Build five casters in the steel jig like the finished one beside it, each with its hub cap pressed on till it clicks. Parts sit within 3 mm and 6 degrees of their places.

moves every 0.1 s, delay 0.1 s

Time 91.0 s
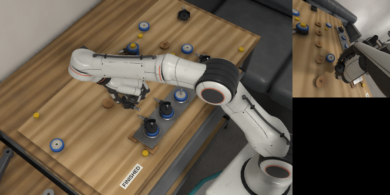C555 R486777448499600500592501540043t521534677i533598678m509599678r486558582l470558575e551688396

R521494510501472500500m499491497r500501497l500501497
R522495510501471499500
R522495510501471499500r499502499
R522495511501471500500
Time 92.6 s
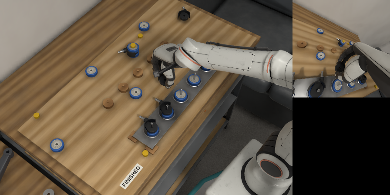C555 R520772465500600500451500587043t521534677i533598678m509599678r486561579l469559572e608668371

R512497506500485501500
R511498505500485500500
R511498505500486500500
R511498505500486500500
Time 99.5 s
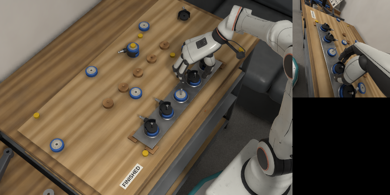C555 R548781474500600500401500487062t521524677i534608678m509608678r486557591l470555581e600670393

R499478529500507500500l500501502
R498482545500511500500r500500501
R498489557500514500500
R498496561500516500500l500500501
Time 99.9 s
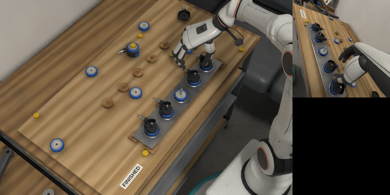C555 R547772493500600499400500503062t521524677i534608678m509608678r486557594l470555584e599672402

R498501562501516500500
R498504562502516500500
R498504562502516500500
R498504562502516500500
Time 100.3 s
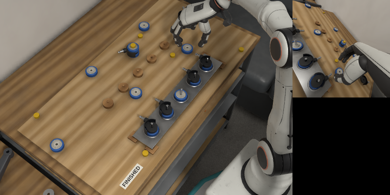C555 R546773518500600498403501525062t521524677i534608678m509608678r486557594l469555585e596681420

R498504562503516501500
R497504562503516501500
R497504560503515500500
R497503555503514500500
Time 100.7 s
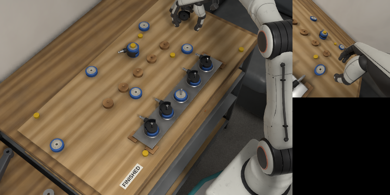C555 R545776545500600498412501547062t521524677i534608678m509608678r486557594l469555585e593694437

R498503548503513500500
R498502539503511500500
R498501529502508500500
R498500518502505500500
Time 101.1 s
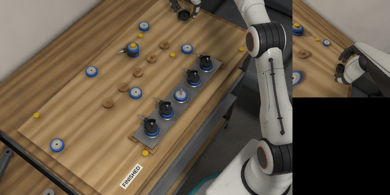C555 R544777566500600498422501563062t521524677i534608678m509608678r486557594l470555585e591708448

R499500510
R499499504502501500500
hold
hold
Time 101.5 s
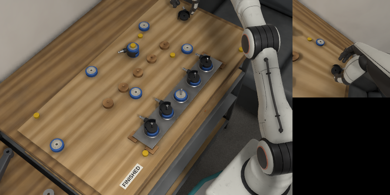C555 R544778569500600499424500565062t521524677i534608678m509608678r486557594l470555585e591710450

hold
hold
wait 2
R500498498
hold
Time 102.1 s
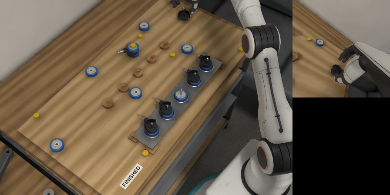C555 R544777569500600500424500565062t521524677i534608678m509608678r486557594l470555585e591710450

hold
hold
R501503499
R502508499500499500500
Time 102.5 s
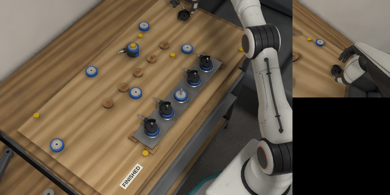C555 R544778569500600500424500565062t521524677i534608678m509608678r486557594l470555585e591710450

R502515499
R502519500501499500500t500503500i500498500m500497500
R501518499t500505500i500496500m500495500
R500515499t500505500i500496500m500495500
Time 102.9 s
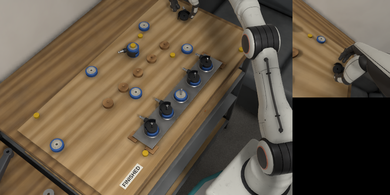C555 R545786569500600500423500564057t521527677i534606678m509605678r486557594l470555585e591711450

R499509499t500504500i500496500m500495500
R500505499t500504500i500496500m500495500
Rt500504500i500496500m500495500
Rt500504500i500496500m500495500
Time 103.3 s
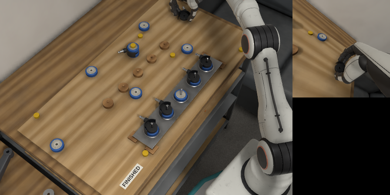C555 R545789570500600500423500564046t522532677i534600678m509599678r486557594l470555585e591711451

Rt500499500i500496500m501500500
Ri500496500m500501500
Ri500496500
Rt500506499i499500500m500497499
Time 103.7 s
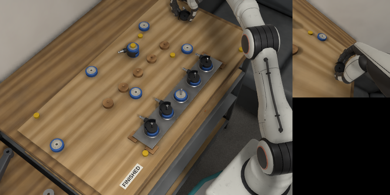C555 R545789570500600500423500564046t521530677i534596678m509599678r486557594l470555585e591711451

Rt501512498i499498499m500494498r499501497l501501497
Rt501517497i499496499m500492498r500500496l501501496
R500498498i500494499r500500496
R500493497i500493498r500500496l501501496
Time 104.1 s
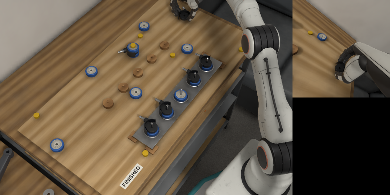C555 R545789569500600500423500564042t522534676i533597678m509598678r486557590l470556581e591711451

R499486495500499500500m500491497r500500496
R498475488500498500500r500501496l501501497
R498470478500496500500i499494499r500501496l500501497
R496475462500493500500
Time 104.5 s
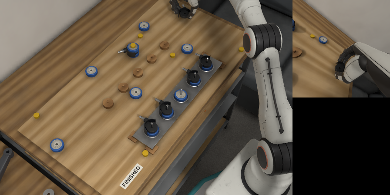C555 R544779563500600501420499560042t521534676i534596678m509598678r486558584l470558576e591704446

R494485449499491500500t501515497r499501496l500501497
R493491440499489500500
R493493436499488500500r499501497l500501497
R492493436499488500500
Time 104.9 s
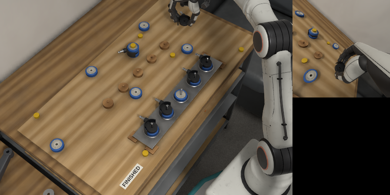C555 R541775537499600502412499547042t522534676i534596678m509598678r486559581l469559573e593687429

R492493435498488500500r500502498
R493493436498488499500
R492494436498488499500
R492494436498488500500
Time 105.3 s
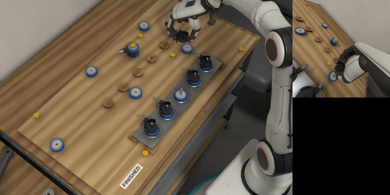C555 R537773512500600502405499532042t522534676i534596678m509598678r486560579l469559572e595676410

R493494436498488500500
R492493436498488500500
R492494436498488500500
R493494439497489500500
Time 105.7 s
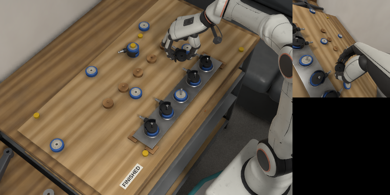C555 R534770485499600502401499515042t522534676i534596678m509598678r486560579l469559572e598670391

R494495445497490499500
R495495455498491499500
R496496464498493500500
R497497476498495500500
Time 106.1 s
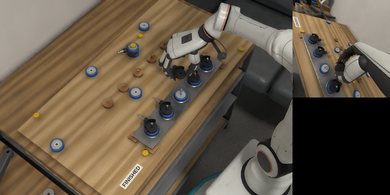C555 R531768463500600501400500501042t522534676i534596678m509598678r486560579l469559572e603668378

R498499485
R500499493
R500499498499499500500
hold
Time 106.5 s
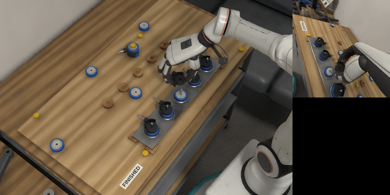C555 R531768460500600501400500500042t522534676i534596678m509598678r486560579l469559572e603668376

R500500500
hold
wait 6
R501500501t502515497
hold
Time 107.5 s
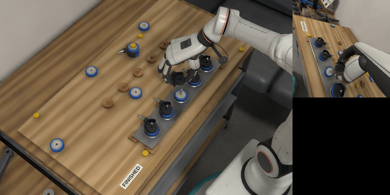C555 R531768460500600500400500499042t522534676i534596678m509598678r486560579l469559572e603668377

hold
hold
R502501497
R503503494500501500500
R504506492
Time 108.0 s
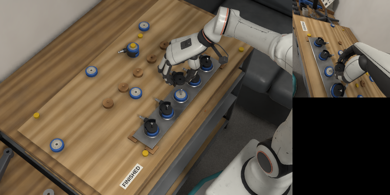C555 R532769459500600500400500500042t522534677i534597678m509598678r486560579l469559572e604668376

R505508492500501500500
R504510493500501500500
R502511496
R501510498
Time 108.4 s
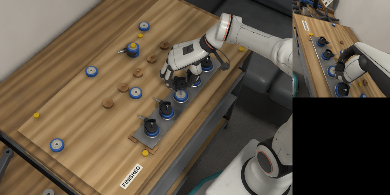C555 R533773456500600500400500501042t522534677i534597678m509598678r486560579l469559572e604668374

R501508499
R501506500
R500504500
hold
